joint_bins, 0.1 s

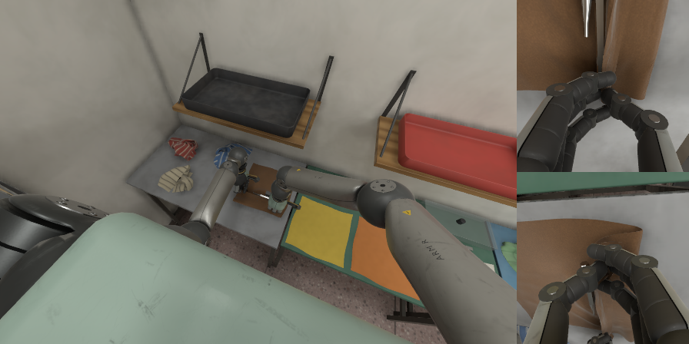R joints 67 -11 -120 55 -50 -14 -21, 509 99 35, 18 6 -98, -98 0 -18, 0, tips 0 -4 143, 23 -7 142, 0 11 150, -23 -4 143. L joints 14 2 7 74 -7 -92 -1, 522 294 35, -8 0 -100, -100 0 8, 0, tips 0 7 145, 23 4 143, 0 -9 148, -23 5 143. Torso joints 870. Base. Head 23 54. Camera 123 30 846, 53 22 -82, 39 -92 0

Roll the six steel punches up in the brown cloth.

128 128 128 128 128 128 128 44 128 118 130 128 139 129 128 137 128 128 133 128 128 128 128 128 128 128 128 52 128 138 130 128 116 129 128 121 129 128 118 128 128 128 128 128 128 128
